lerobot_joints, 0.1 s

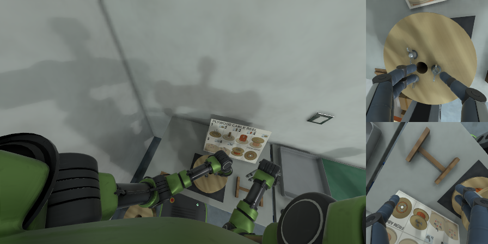R joints 31 -17 113 -18 -60 -152, 352 -422 188, 0 0 -100, -56 83 0, 112, tips 0 -65 145, 12 64 147, -12 64 147. L joints -56 11 79 20 -74 128, 331 -168 152, 7 25 -97, -27 -93 -26, 45, tips 0 34 145, 12 -29 147, -12 -29 147. Torso joints 842. Base. Camera 102 9 1033, 55 9 -83, 15 -99 0
{"right_j1.pos": 31.4, "right_j2.pos": -16.8, "right_j3.pos": 113.2, "right_j4.pos": -17.9, "right_j5.pos": -60.5, "right_j6.pos": -151.6, "right_grip.pos": 89, "right_thumb_x.pos": 0.0, "right_thumb_y.pos": -65.0, "right_thumb_z.pos": 145.5, "right_index_x.pos": 11.5, "right_index_y.pos": 63.8, "right_index_z.pos": 146.8, "right_middle_x.pos": -11.5, "right_middle_y.pos": 63.8, "right_middle_z.pos": 146.9, "left_j1.pos": -56.2, "left_j2.pos": 11.5, "left_j3.pos": 78.9, "left_j4.pos": 19.7, "left_j5.pos": -74.5, "left_j6.pos": 127.6, "left_grip.pos": 36, "left_thumb_x.pos": 0.0, "left_thumb_y.pos": 34.0, "left_thumb_z.pos": 145.1, "left_index_x.pos": 11.5, "left_index_y.pos": -28.6, "left_index_z.pos": 146.8, "left_middle_x.pos": -11.5, "left_middle_y.pos": -28.7, "left_middle_z.pos": 146.9, "t1.pos": 842.2, "forward.pos": 0.0, "left.pos": 0.0, "turn_left.pos": 0.0}

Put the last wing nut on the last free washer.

{"right_j1.pos": 31.4, "right_j2.pos": -16.9, "right_j3.pos": 113.3, "right_j4.pos": -17.9, "right_j5.pos": -60.5, "right_j6.pos": -151.6, "right_grip.pos": 89, "right_thumb_x.pos": 0.0, "right_thumb_y.pos": -64.8, "right_thumb_z.pos": 145.9, "right_index_x.pos": 11.5, "right_index_y.pos": 63.9, "right_index_z.pos": 146.7, "right_middle_x.pos": -11.5, "right_middle_y.pos": 63.9, "right_middle_z.pos": 146.9, "left_j1.pos": -56.9, "left_j2.pos": 10.2, "left_j3.pos": 80.9, "left_j4.pos": 18.5, "left_j5.pos": -75.5, "left_j6.pos": 128.8, "left_grip.pos": 44, "left_thumb_x.pos": 0.0, "left_thumb_y.pos": 37.0, "left_thumb_z.pos": 145.1, "left_index_x.pos": 11.5, "left_index_y.pos": -32.8, "left_index_z.pos": 147.0, "left_middle_x.pos": -11.5, "left_middle_y.pos": -33.1, "left_middle_z.pos": 147.0, "t1.pos": 842.2, "forward.pos": 0.1, "left.pos": 0.0, "turn_left.pos": 0.0}
